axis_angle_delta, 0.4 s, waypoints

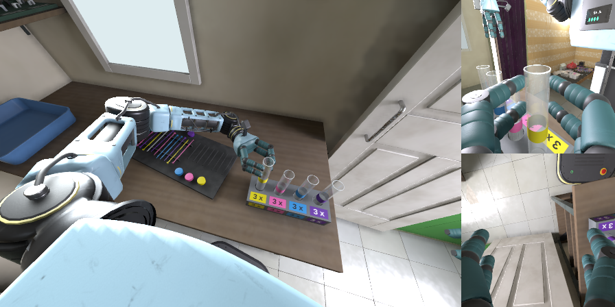R 327 -385 251, 0 0 -100, 0 100 0, 112, tips 19 -66 131, 19 66 131, -19 66 131, -19 -66 131. L 376 45 177, -56 -83 1, -83 56 -1, 23, tips 19 18 130, 19 -21 131, -19 -20 131, -19 19 131. Base. Head 26 53. Camera 119 32 565, 53 26 -80, 44 -90 0

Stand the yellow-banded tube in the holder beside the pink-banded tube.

right position: 0.0 0.0 0.0; rotation: -0.48 -0.88 0.00 0.1
left position: -0.1 0.0 -3.1; gripper: 0.8; thumb: 0.0 -1.5 -0.6; index: 0.0 2.5 -1.0; middle: 0.0 2.3 -1.0; ring: 0.0 -2.1 -0.9
base: 0.0 0.0 0.0
